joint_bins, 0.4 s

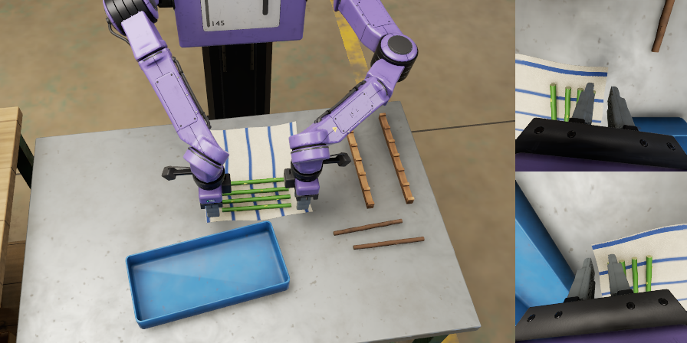R joints 125 1 24 75 -7 -65 -44, 584 -108 53, 0 0 -100, -100 0 0, 24. L joints 83 24 96 75 -61 -111 -4, 584 103 53, 0 0 -100, 100 0 0, 24. Torso joints 670. Base. Camera 1252 -78 1209, -55 6 -84, 10 99 1

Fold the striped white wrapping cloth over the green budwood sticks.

118 128 124 130 121 143 124 66 116 133 128 134 114 139 124 66 128 128 128 128
